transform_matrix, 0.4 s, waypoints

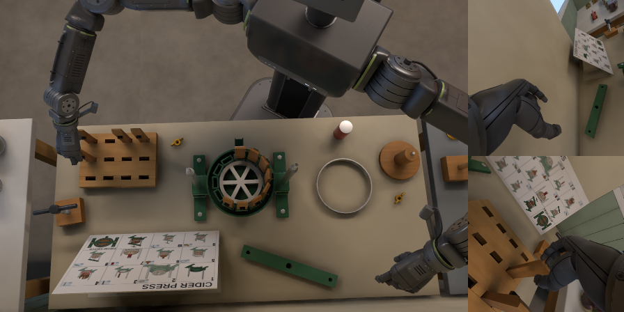R 556 -462 878, 12 -18 -98, 81 58 0, 27, tips 13 19 104, 20 60 106, 6 59 105, -8 33 56, -18 33 50. L 432 399 1142, 10 -4 -99, -93 34 -11, 32, tips 13 -9 104, 13 -70 106, 5 -36 62, -9 -34 56, -18 -32 50. Base. Camera 550 77 2048, -18 -11 -98, -50 87 0
right matrix: -0.571 0.811 0.124 0.556 0.792 0.585 -0.177 -0.462 -0.216 -0.003 -0.976 0.878; gripper: 0.027; thumb: 0.013 0.019 0.104; index: 0.020 0.060 0.106; middle: 0.006 0.059 0.105; ring: -0.008 0.033 0.056; little: -0.018 0.033 0.050
left matrix: -0.342 -0.935 0.100 0.432 -0.940 0.339 -0.041 0.399 0.004 -0.108 -0.994 1.142; gripper: 0.032; thumb: 0.013 -0.009 0.104; index: 0.013 -0.070 0.106; middle: 0.005 -0.036 0.062; ring: -0.009 -0.034 0.056; little: -0.018 -0.032 0.050
base: 0.000 0.000 0.000

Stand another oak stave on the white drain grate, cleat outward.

right matrix: -0.564 0.816 0.122 0.556 0.798 0.577 -0.174 -0.462 -0.213 -0.001 -0.977 0.862; gripper: 0.028; thumb: 0.013 0.020 0.104; index: 0.019 0.060 0.106; ring: -0.009 0.033 0.055
left matrix: -0.343 -0.934 0.100 0.432 -0.939 0.341 -0.038 0.399 0.001 -0.106 -0.994 1.142; thumb: 0.013 -0.008 0.104; middle: 0.005 -0.037 0.062; ring: -0.009 -0.033 0.055
